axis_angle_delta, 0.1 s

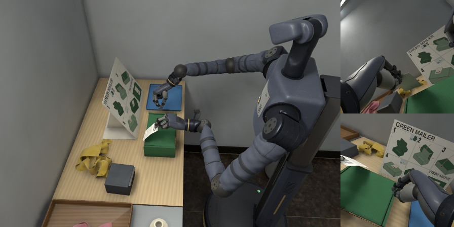R 603 -152 942, -7 34 -94, 98 20 0, 0, tips 15 41 124, 24 50 125, 6 50 125, -9 41 60, -21 40 55. L 564 29 985, 81 14 -58, -57 -10 -82, 0, tips 15 -39 124, 24 -49 125, 6 -51 125, -10 -42 56, -22 -41 51. Base. Camera 296 906 1949, 17 -70 -69, -97 -24 1

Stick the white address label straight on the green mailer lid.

right position: 0.0 0.0 0.0; thumb: 0.0 0.3 -0.1; index: 0.0 -0.2 -0.1; middle: 0.1 -0.1 -0.1; ring: 0.0 0.0 0.0; little: 0.1 0.0 0.1
left position: -0.5 -5.1 0.1; rotation: 0.01 0.02 1.00 0.5; thumb: 0.1 -1.0 -0.3; index: -0.2 0.6 -0.2; middle: 0.0 0.4 -0.2; ring: 0.0 0.1 0.0; little: 0.0 0.0 0.0
base: 0.0 0.0 0.0
